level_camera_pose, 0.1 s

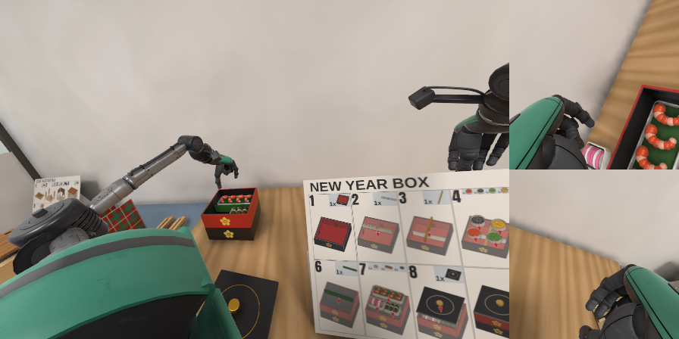R 401 210 329, 5 100 6, 62 -8 78, 18, tips 15 30 124, 20 63 125, 3 63 126, -13 63 122, -28 66 110. L -159 293 615, -9 99 13, -68 3 -74, 48, tips 15 -3 125, 15 -90 126, 7 -43 75, -10 -40 66, -21 -39 59. Base. Head 57 17. Camera 447, -7 39 92, 99 17 0
R600553332505600506562492578018t500500500i500500500m500500500r500500500l500500500 L460573404491599513432503426048t500500500i500500500m500500500r500500500l500500500 B500500500 E500500

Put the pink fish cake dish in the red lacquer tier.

R600552332505600506562492578018 L457574413490598518421503438048
